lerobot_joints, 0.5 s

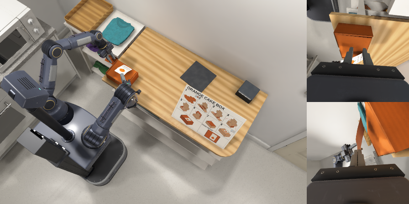R joints -4 49 -16 120 -60 -76 114, 511 -47 143, 61 79 -4, -29 17 -94, 0. L joints -11 45 -9 73 13 63 88, 574 90 146, 0 -43 -91, 100 -1 0, 28. Torso joints 571. Base. Camera -46 -700 1671, 31 22 -93, 56 -83 0
{"right_j1.pos": -4.0, "right_j2.pos": 49.0, "right_j3.pos": -15.8, "right_j4.pos": 119.8, "right_j5.pos": -60.4, "right_j6.pos": -75.8, "right_j7.pos": 113.9, "right_grip.pos": 0, "left_j1.pos": -11.3, "left_j2.pos": 45.1, "left_j3.pos": -9.4, "left_j4.pos": 72.8, "left_j5.pos": 13.2, "left_j6.pos": 62.7, "left_j7.pos": 88.0, "left_grip.pos": 25, "t1.pos": 571.4, "forward.pos": 0.0, "left.pos": 0.0, "turn_left.pos": 0.0}

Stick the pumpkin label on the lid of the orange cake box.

{"right_j1.pos": -2.9, "right_j2.pos": 52.0, "right_j3.pos": -16.0, "right_j4.pos": 118.3, "right_j5.pos": -61.2, "right_j6.pos": -76.4, "right_j7.pos": 112.4, "right_grip.pos": 0, "left_j1.pos": -11.2, "left_j2.pos": 45.1, "left_j3.pos": -9.4, "left_j4.pos": 72.9, "left_j5.pos": 13.2, "left_j6.pos": 62.7, "left_j7.pos": 87.8, "left_grip.pos": 25, "t1.pos": 571.4, "forward.pos": 0.1, "left.pos": 0.2, "turn_left.pos": 0.0}
